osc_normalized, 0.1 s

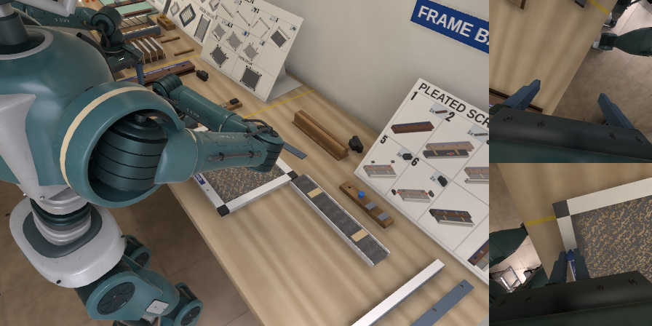R 321 45 888, 3 -1 -100, 97 -26 3, 14. L 328 300 981, 0 1 -100, -100 0 0, 110. Base. Camera -115 -597 1577, 53 48 -70, 67 -74 1

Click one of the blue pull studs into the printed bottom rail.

[-0.004, 0.001, -0.018, 0.000, 0.000, 0.000, 1.00, 0.000, 0.000, 0.000, 0.000, 0.000, 0.000, -1.00, 0.000, 0.000, 0.000]
